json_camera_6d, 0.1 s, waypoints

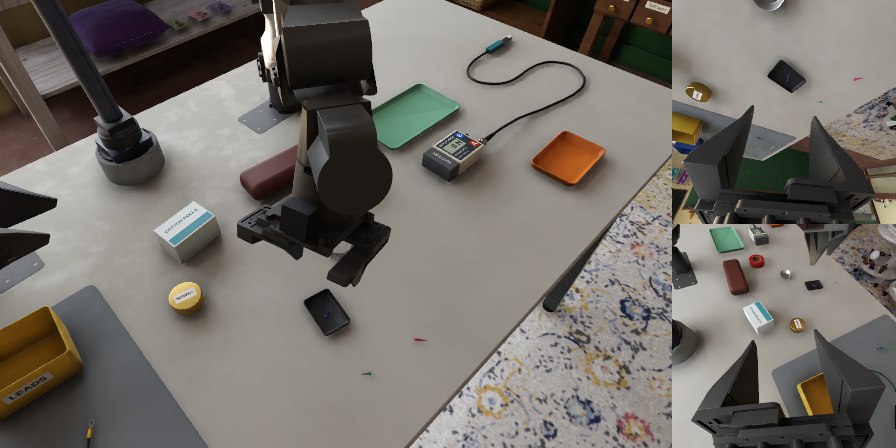R -327 -6 514, 84 17 51, 36 52 -77, 75. L -9 46 539, -15 84 52, 87 36 -34, 75. Camera 537, -2 -65 -76
{"right": {"position": [-0.327, -0.006, 0.514], "rotation": [0.401, -0.836, -0.374, 0.364, 0.520, -0.772], "gripper": 0.075}, "left": {"position": [-0.009, 0.046, 0.539], "rotation": [0.473, -0.395, 0.787, 0.868, 0.364, -0.339], "gripper": 0.075}}

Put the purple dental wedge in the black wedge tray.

{"done": true}
